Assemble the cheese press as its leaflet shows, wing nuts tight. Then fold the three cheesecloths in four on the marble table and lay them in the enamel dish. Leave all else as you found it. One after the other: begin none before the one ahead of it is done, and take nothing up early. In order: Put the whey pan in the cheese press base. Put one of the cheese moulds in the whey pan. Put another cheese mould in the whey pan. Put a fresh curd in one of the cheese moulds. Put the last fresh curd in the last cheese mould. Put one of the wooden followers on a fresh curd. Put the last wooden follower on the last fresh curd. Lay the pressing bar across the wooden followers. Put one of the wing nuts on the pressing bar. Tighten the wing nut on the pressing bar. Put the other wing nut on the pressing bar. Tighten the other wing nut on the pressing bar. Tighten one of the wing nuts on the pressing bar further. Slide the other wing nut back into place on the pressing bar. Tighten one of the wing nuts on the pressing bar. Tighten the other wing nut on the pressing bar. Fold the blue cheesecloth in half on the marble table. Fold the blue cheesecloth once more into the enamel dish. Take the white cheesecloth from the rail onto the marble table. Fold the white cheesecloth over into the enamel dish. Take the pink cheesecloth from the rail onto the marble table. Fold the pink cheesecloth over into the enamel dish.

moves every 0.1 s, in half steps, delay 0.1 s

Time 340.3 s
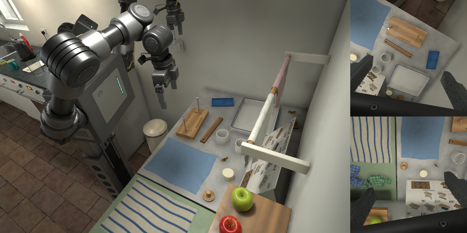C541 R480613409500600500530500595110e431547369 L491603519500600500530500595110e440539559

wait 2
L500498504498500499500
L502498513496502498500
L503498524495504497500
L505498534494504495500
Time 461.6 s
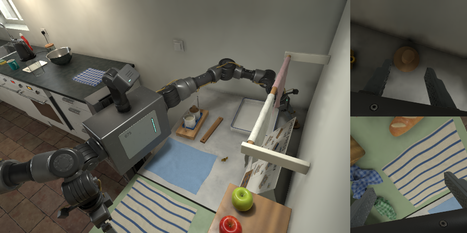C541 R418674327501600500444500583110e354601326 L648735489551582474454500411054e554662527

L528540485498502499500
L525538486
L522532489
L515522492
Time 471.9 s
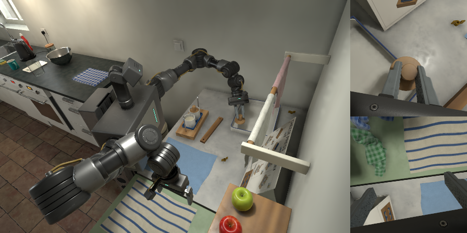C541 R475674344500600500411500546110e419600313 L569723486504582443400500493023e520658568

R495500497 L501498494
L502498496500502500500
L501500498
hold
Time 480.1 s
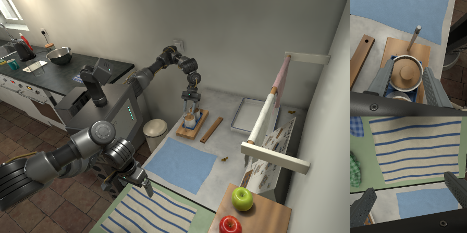C541 R440674354500600500411500547110e384601323 L492716505474583451412500547047e474656590

L505464494516500491500
L507470490522500489500
L508472489524500488500e531450462
L508474489524500488500e528442460
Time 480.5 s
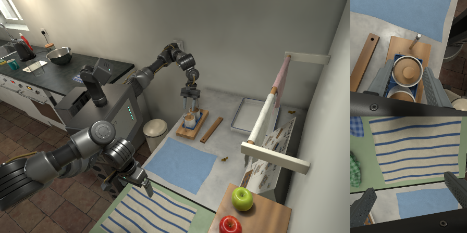C541 R440674354500600500411500547110e384601323 L494709503481591463412500547047e479648584

L507474490523500487500e522436453
L506478492522500489500e517434455
L505480494519500490500e513440459
L505484496514500491500e507454465
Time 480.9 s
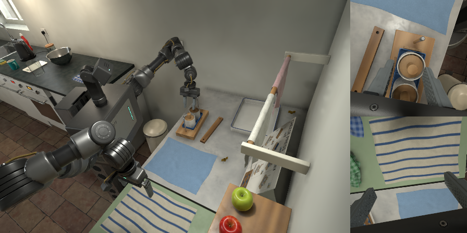C541 R440674354500600500411500547110e384601323 L495704501488597477412500547047e483635575

L502490496509500496500e502468479
hold
hold
hold
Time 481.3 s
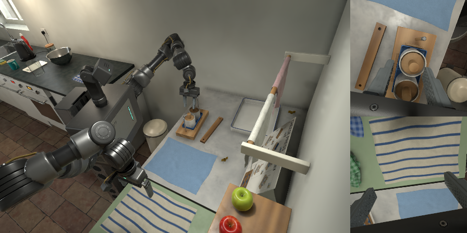C541 R440674354500600500411500546110e384601323 L495702500490598481412500547047e483631572

L510502498501502498500
L522506498504502497504e507486483
L541512495506506497500e511470465
L558516492510508494508e519468451
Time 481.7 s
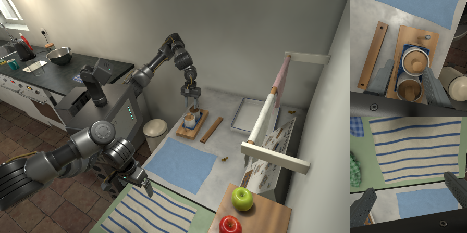C541 R440674355500600500411500547110e384601323 L499704500491598484413500549051e484629569

L574520492514512491500e529480441
L584524490514512491503e535490433
L589526490514512491500
L586528491515512490500
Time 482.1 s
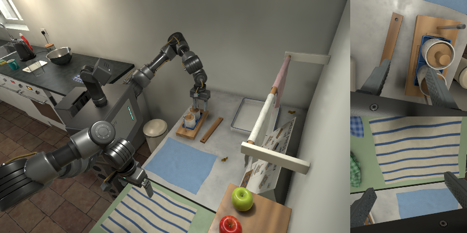C541 R440674354500600500411500547110e384601323 L513708498494600492416500555058e489626560

L569534493512510490500
L555544495508508493500
L533554497505506496500
L516562499502502496503
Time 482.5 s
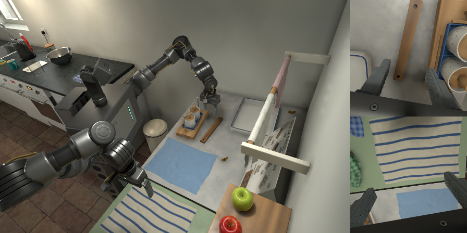C541 R440674354500600500411500547110e384601323 L527717497499600500421499561058e496629547

L504560500
L500552500
L500538500
L500524500
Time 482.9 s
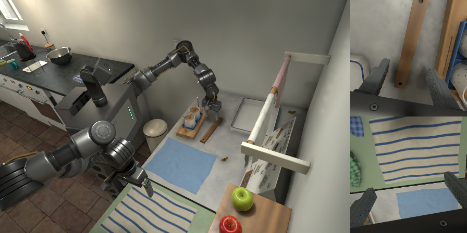C541 R440674354500600500411500547110e384601323 L528727497500600500421500561061e499636546

L500512500
hold
hold
hold
L500506500
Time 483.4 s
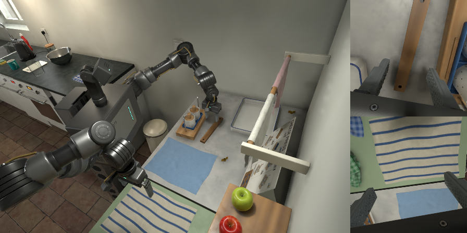C541 R440674354500600500411500547110e384601323 L528729497500600500421500561061e499637547

L500514500500502500496
L498528499
L498538499500500500492
L498550499
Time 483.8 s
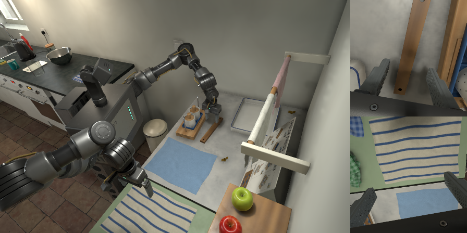C541 R440674354500600500411500547110e384601323 L528734497500600500421500561053e501640546

L500556500
L500556500e510528489
L499552502500502500497
L498544499
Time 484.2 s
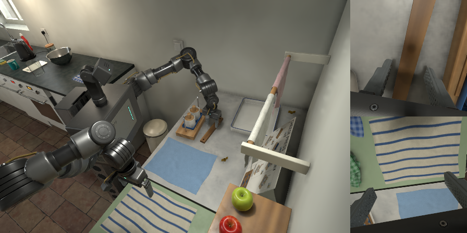C541 R440674354500600500411500547110e384601323 L528745497500600500421500561050e503646544

L498538499500500500500
L500532500
L500526500
L500516500
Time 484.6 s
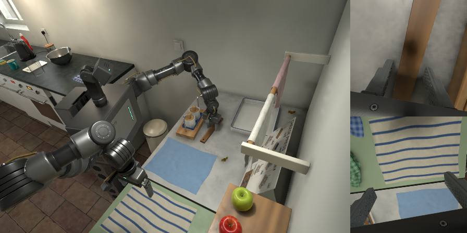C541 R440674354500600500411500547110e384601323 L528752497500600500421500561050e504650543

L500510500
hold
hold
hold
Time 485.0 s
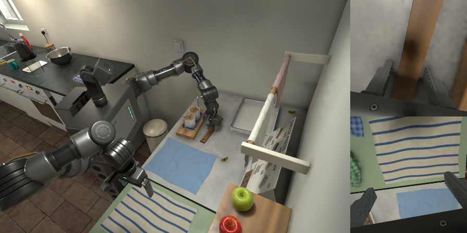C541 R440674354500600500411500547110e384601323 L528753497500600500421500561050e504651543

L500500500500500500492
hold
hold
hold
L499498502500500500491
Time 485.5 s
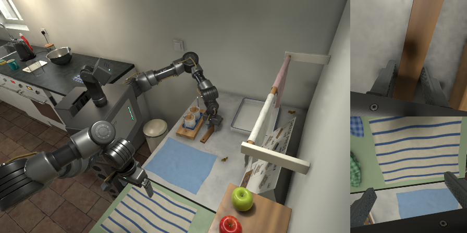C541 R440674354500600500411500547110e384601323 L528753497500600500421500561042e504651543

hold
L500500500
hold
L498500499500500500496
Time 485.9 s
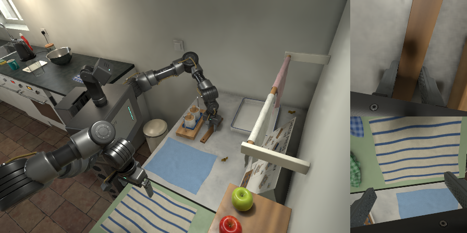C541 R440674354500600500411500547110e384601323 L527753497500600500421500561033e504651543

hold
hold
hold
L500500500500500500493
hold
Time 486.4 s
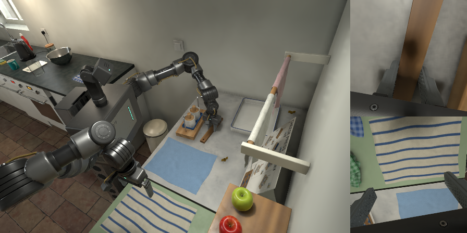C541 R440674354500600500411500547110e384601323 L527753497500600500421500561031e504651543

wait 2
L500492500
L500482500
L500466500
L500454500
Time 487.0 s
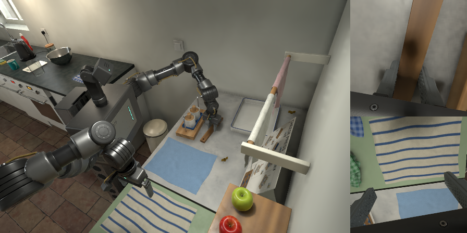C541 R440674354500600500411500547110e384601323 L527751497500600500421500561031e504649544

L500440500
L499432502500498500500
L495424504500496500500
L491420509500492500500
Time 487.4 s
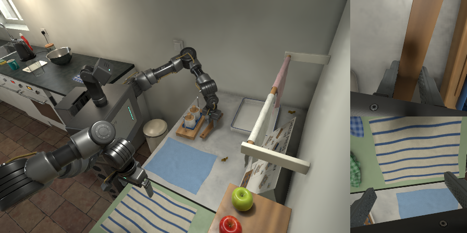C541 R440674354500600500411500547110e384601323 L527739497500600500421500561031e501641546

L489414512500490500500
L485412515502488501500e474446520
L483412516502486501500e472444519
L482416518502486501500e469446520
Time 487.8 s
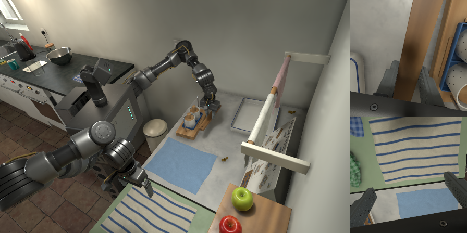C541 R440674354500600500411500547110e384601323 L525722500500600500416500555031e496631551

L476428519500488500500e468456526
L467442523500492500500e464454526
L456462527500494500500e465464531
L447478528e469480538
